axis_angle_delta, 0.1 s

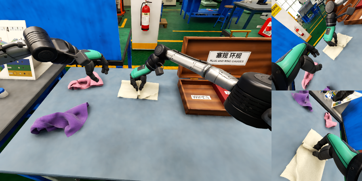R 607 31 16, 0 0 -100, 3 100 0, 0, tips 15 35 125, 23 49 125, 7 50 126, -10 40 58, -21 40 52. L 527 178 154, 16 -7 -98, -89 41 -18, 34, tips 15 -22 124, 24 -71 125, 6 -72 125, -10 -40 66, -21 -39 59. Base. Head 4 36. Camera 148 6 443, 72 6 -70, 7 -100 -1

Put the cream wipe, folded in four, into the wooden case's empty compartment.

right position: 0.0 0.0 0.7; rotation: -0.56 0.81 -0.16 0.1; thumb: 0.2 2.0 -0.7; index: -0.2 -0.7 -0.3; middle: -0.2 -1.0 -0.5; ring: 0.0 0.1 -0.1; little: 0.0 0.1 -0.1
left position: 0.0 0.0 0.0; gripper: 3.5; thumb: 0.0 0.1 0.0; ring: 0.0 0.0 0.0; little: 0.0 0.0 0.0
base: 0.0 0.0 0.0
